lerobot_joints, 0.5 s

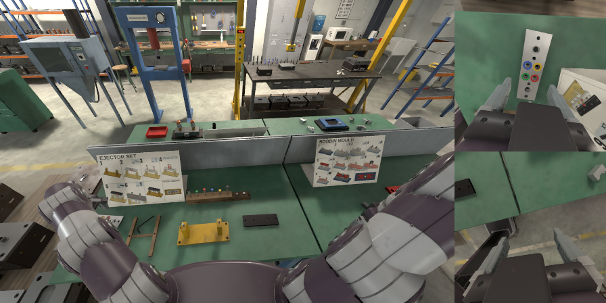R joints 60 16 17 108 0 40 -60, 239 -498 259, 0 0 -100, 0 -100 0, 94. L joints 52 74 5 49 1 51 33, 398 625 73, 1 0 -100, 100 -8 1, 76. Torso joints 827. Base. Camera 24 -1 858, 72 -1 -69, -2 -100 0
{"right_j1.pos": 60.1, "right_j2.pos": 16.0, "right_j3.pos": 16.5, "right_j4.pos": 107.9, "right_j5.pos": 0.0, "right_j6.pos": 39.7, "right_j7.pos": -60.1, "right_grip.pos": 100, "left_j1.pos": 52.5, "left_j2.pos": 74.3, "left_j3.pos": 5.4, "left_j4.pos": 48.7, "left_j5.pos": 0.6, "left_j6.pos": 51.1, "left_j7.pos": 32.8, "left_grip.pos": 81, "t1.pos": 827.2, "forward.pos": 0.0, "left.pos": 0.0, "turn_left.pos": 0.0}

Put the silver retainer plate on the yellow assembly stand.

{"right_j1.pos": 60.1, "right_j2.pos": 16.0, "right_j3.pos": 16.5, "right_j4.pos": 107.9, "right_j5.pos": 0.0, "right_j6.pos": 39.7, "right_j7.pos": -60.1, "right_grip.pos": 100, "left_j1.pos": 52.7, "left_j2.pos": 77.4, "left_j3.pos": 4.6, "left_j4.pos": 46.0, "left_j5.pos": 0.6, "left_j6.pos": 51.5, "left_j7.pos": 32.6, "left_grip.pos": 81, "t1.pos": 827.1, "forward.pos": 0.0, "left.pos": 0.0, "turn_left.pos": 0.0}
